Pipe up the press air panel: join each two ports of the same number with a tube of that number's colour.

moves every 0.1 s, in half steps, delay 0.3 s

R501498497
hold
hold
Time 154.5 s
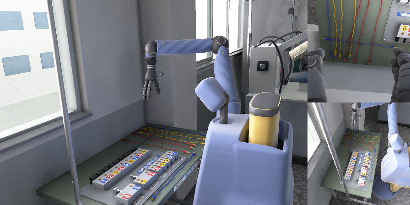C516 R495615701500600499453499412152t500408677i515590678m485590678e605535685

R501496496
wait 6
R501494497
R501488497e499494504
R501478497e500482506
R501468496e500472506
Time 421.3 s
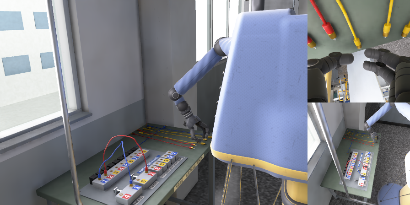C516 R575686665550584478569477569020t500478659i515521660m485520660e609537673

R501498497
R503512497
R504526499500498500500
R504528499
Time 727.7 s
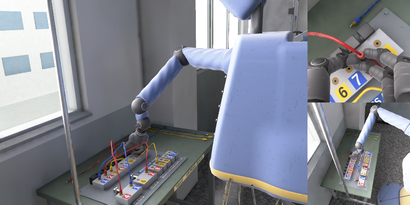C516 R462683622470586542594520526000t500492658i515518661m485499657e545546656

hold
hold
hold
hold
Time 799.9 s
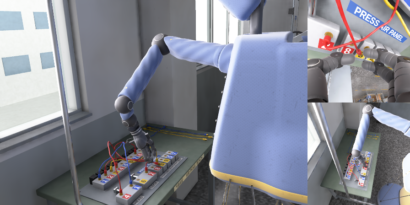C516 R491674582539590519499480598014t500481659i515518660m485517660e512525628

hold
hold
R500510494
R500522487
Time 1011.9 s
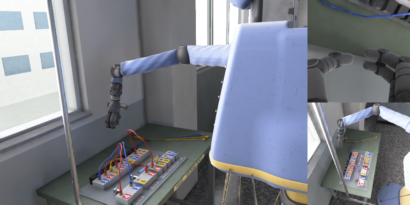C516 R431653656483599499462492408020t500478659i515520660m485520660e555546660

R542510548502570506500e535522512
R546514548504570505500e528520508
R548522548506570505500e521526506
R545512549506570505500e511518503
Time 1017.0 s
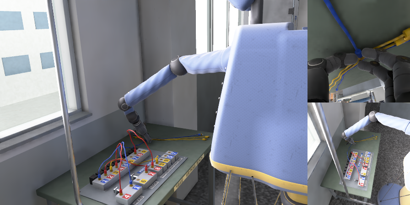C516 R481694693536584541456476586002t500487659i515515660m485507659e540560651

Rm500490495
Rt500518488i500478489
Rt500519487i500477488m500490493
hold
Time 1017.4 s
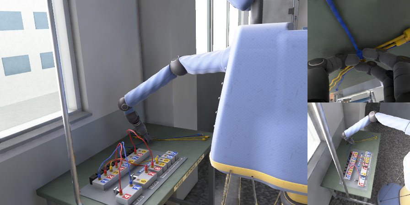C516 R481694693536584541456476586000t500490657i515516659m485501655e540560651

R503492495498498501500t500516489i500480490m500492495
R500476494498496501500t500513492i500482492m500494497
R495450485493486504500t500511493i500484493m500496498
R489426470486470510500t500508495i500486494m500498499
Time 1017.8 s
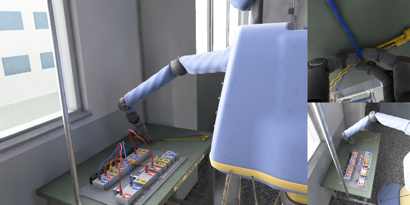C516 R481694692535584541455477586000t500491657i515516660m485500656e541559652

R483410459479454515500t500507496i500488495m500499499
R471406448475442514500t500508495i500487494e587424544
R459420443476436510500t500509494i500486493m500498498
R449444438481432506500m500497498
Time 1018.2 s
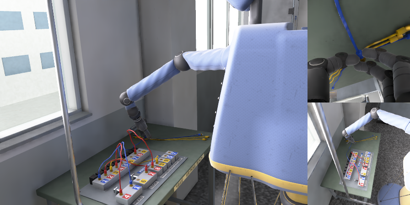C516 R479683688524588540442480579000t500490658i515515660m485501657e555547660

R442462436484430503500
R440472435485430500500e502476499
R439474433487428498500t500508495e488476495
R441474432489428497500e483484493
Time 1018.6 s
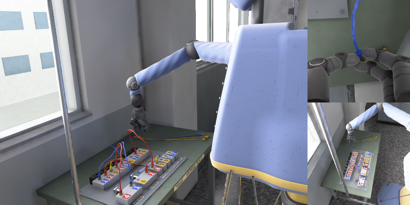C516 R469668676501595531412486545000t500490658i515515661m485501657e565537665

R439474431488426495500e473484487
R443478432489428493500e464488484
R439472433492428494500e452482479
R441476430491428492500e441482472
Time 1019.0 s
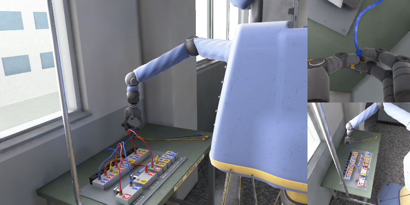C516 R455663661489597519401490492000t500490658i515515660m485501657e561531663

R440476429493428492500e432484464
R443476430495428491500e426482458
R441474430497428490500e418478450
R445478431499428490500e411478442
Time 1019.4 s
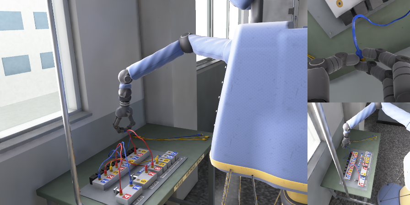C516 R442659646488599506419494441000t500490658i515515660m485501657e548526656

R447484431501430489500e408482434
R448490432503430489500e412498433
R450498434503428491500e417514436
R453504435505428490500e418514431
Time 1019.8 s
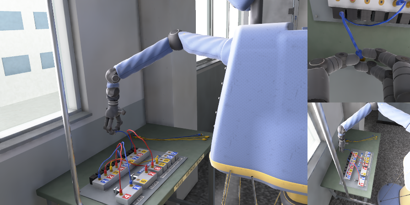C516 R429655631495600500463498407000t500490658i515515660m485501657e530519644

R456510438508430491500e425522433
R458516438508428493500e428522430
R461522441509428495500e436528434
R461522441509428495500e442528436
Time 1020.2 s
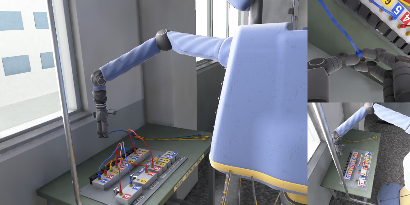C516 R418655617503600502517502401000t500490658i515515660m485501657e513521630

R463528442510430497500e447526439
R463528442510430499500e456530447
R464528444513428500500e461524449
R466528444511428501500e463510449
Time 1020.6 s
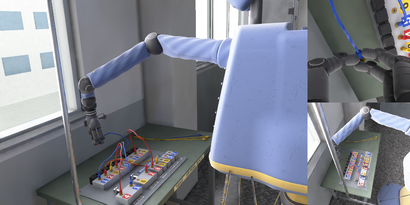C516 R409661604504599510567505426000t500490658i515515660m485501657e501525616

R466526444511428503500e473514460
R466528446510430505500e482526476
R482530449509432508500e494522495
R503522455507436510500t500507496i500486492m500498499e516524531
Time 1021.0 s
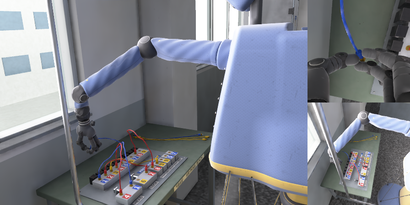C516 R401668592497598519596508473000t500490658i515515660m485501657e493528606

R529526458503442510500e539542565
R546518465499450511500e550528574
R553518469497458511500e546512561
R544512474497468509500e541512550
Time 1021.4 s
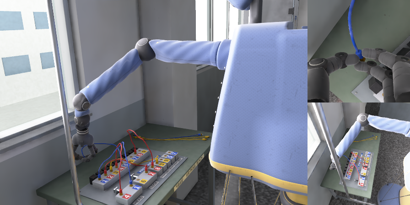C516 R398674581482596520596513524000t500489659i515515660m485501657e496533612

R528506481497480505500e531520539
R510496493e517514520
R503498497498498501500t500506497m500499499e501498502
Rt500503499i500489494m500501501e503510501
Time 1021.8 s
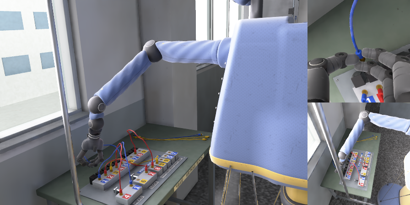C516 R407678575470595512584520551000t500489659i515515660m485501657e504535622

R503498497t500502499i500490494m500502501
Rt500502499i500490495
Ri500490494
R501500497499500498500t500504498i500489494m500501500
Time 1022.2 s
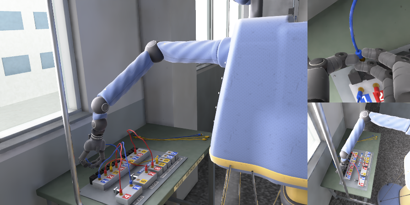C516 R408679574470595510582521553000t500489659i515514661m485502657e505535623

Rt500505497i500489493m500500499
Rt500506497
hold
Rt500503499i500490494m500501501
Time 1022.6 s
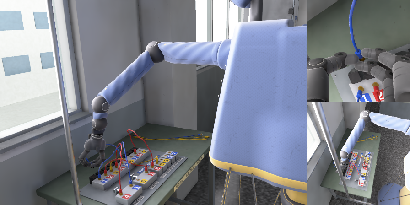C516 R408678575470595510583520553000t500488659i515514660m485502657e505535623

R505500496i500491495
R514510491
R524518488t500504498i500490494
R520514490t500505497i500489493m500499500
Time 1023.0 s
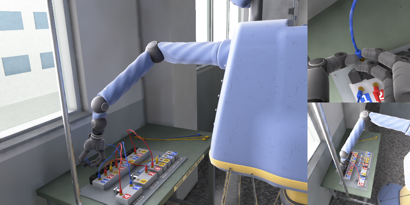C516 R408678574470595510583520553000t500488659i515514660m485502657e505535623

R512504492
R508500493
R506498494
R506496494
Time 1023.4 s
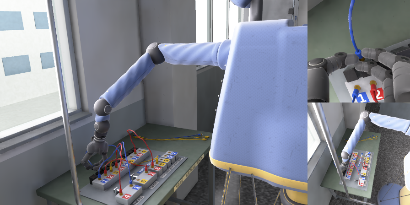C516 R412682573470595510583521552000t500488659i515514660m485502657e506537624

R508496493
R508498493t500504499i500490494m500501501
R510498493t500504499
R512496490t500505498m500501500
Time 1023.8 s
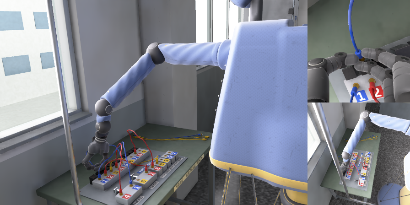C516 R413681572470595510583521553000t500488659i515514660m485502657e506537625

R510492491t500507496i500489493m500499499
R508492493t500505497i500491495m500501500
R508492493t500506496
Rt500509494i500491497m500499500
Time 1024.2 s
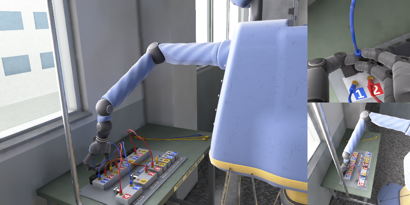C516 R415681571470595510583521553000t500487661i515514660m485502657e507537625

R503496497t500511493i500491496m500498499
Rt500512492i500489495m500497498
Rt500513491m500497498
Ri500487494m500497498
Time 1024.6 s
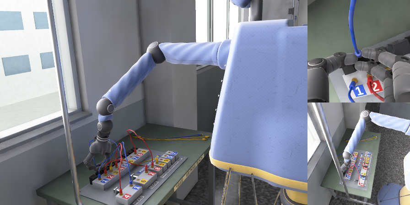C516 R416680571470595510583521553000t500487661i515514661m485502657e507536626

hold
Rt500513491
hold
hold
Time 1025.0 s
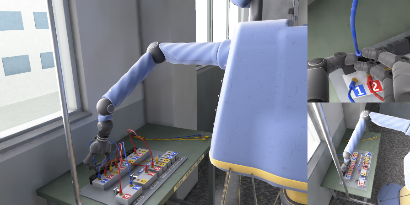C516 R416680571470595510583521553000t500487660i515515661m485501657e507536626

hold
hold
hold
Rt500518487i500482491m500493496
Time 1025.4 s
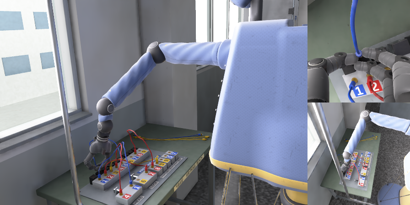C516 R416680571470595510583521553000t500487660i515515661m485501657e507536626

Rt500524482i500477487m500489493
Rt500524481i500477486m500488492
R503498497t500524481i500476486
Rt500524481
Rm500489492
Ri500475486
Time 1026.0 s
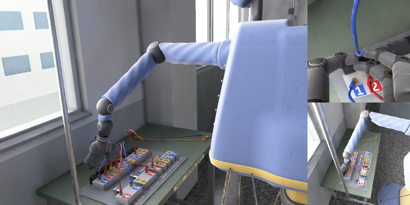C516 R416680571470595510583521553000t500488660i515515662m485499657e507536626

hold
R503494497
R503492497
R503486497
R505480496
R517474495507500496500
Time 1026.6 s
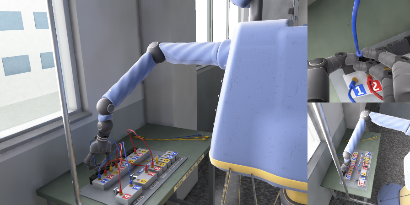C516 R416680571470595510583521553000t500488660i515515662m485499657e507536626

R525472494512500492500t500520485i500478487m500491493
R517480495508500493500t500517488i500481489m500493495
Ri500481490
R501498497502500499500m500493496
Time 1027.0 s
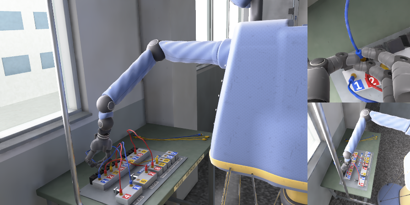C516 R419675570473595514583516554000t500490659i515514662m485499657e506532624

Rt500513491i500484492m500496497
R501496497t500511492i500486493m500497498
hold
hold
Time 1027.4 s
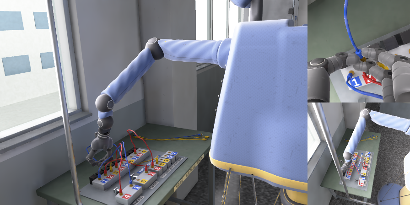C516 R420674570474595515583514554000t500490659i515514662m485499657e505531623

hold
hold
hold
hold
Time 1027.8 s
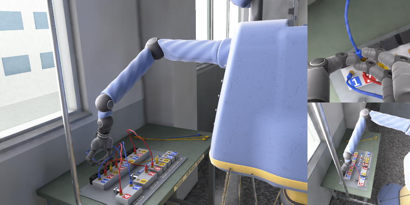C516 R420674570474595515583514554000t500490659i515514662m485499657e505531623

hold
hold
hold
hold
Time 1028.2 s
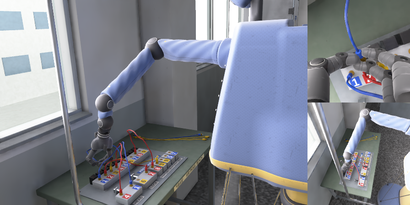C516 R420674570474595515583514554000t500490659i515514662m485499657e505531623

hold
hold
hold
hold
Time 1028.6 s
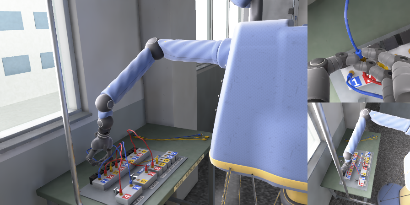C516 R420674570474595515583514554000t500490659i515514662m485499658e505531623

hold
hold
Rt500512492
hold
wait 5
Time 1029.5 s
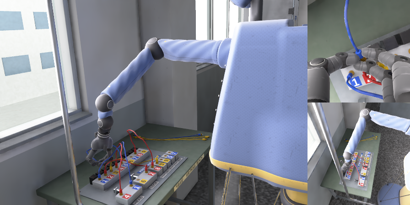C516 R420674570474595515583514554000t500490659i515514662m485500658e505531623

hold
hold
hold
hold
Rt500513491i500484492m500495497
Rt500516489i500482490m500494495
Rt500517488i500481490m500492495
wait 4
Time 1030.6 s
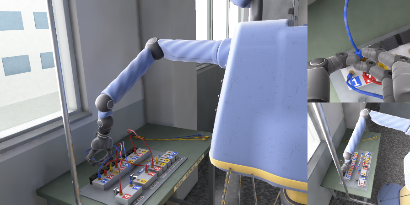C516 R420674570474595515583514554000t500490659i515514662m485499658e505531623

hold
hold
hold
hold
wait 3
